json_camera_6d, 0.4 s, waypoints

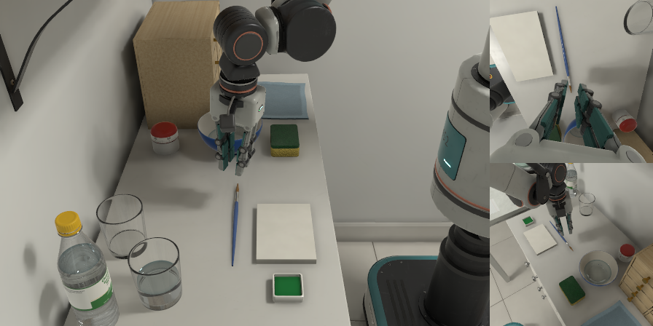R -19 -10 922, -5 75 66, -91 -30 28, 22. Camera 647, -3 -81 -59
{"arm": {"position": [-0.019, -0.010, 0.922], "rotation": [-0.407, 0.591, -0.697, -0.913, -0.300, 0.278], "gripper": 0.022}}

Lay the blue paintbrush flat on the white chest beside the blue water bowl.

{"arm": {"position": [-0.019, 0.047, 0.917], "rotation": [-0.041, 0.593, -0.804, -0.999, -0.003, 0.049], "gripper": 0.022}}
